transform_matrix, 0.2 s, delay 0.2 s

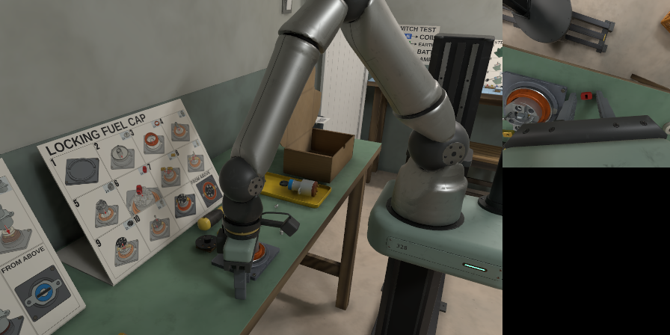R 399 -267 818, 0 0 -100, 93 36 0, 36. Base. Camera 915 37 1327, -80 -44 -40, -49 87 1
matrix: -0.356 0.935 -0.003 0.399 0.935 0.356 0.003 -0.267 0.004 -0.002 -1.000 0.818; gripper: 0.036
base: 0.000 0.000 0.000

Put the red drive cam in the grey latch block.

matrix: -0.356 0.934 -0.002 0.399 0.934 0.356 0.002 -0.267 0.002 -0.001 -1.000 0.817; gripper: 0.010
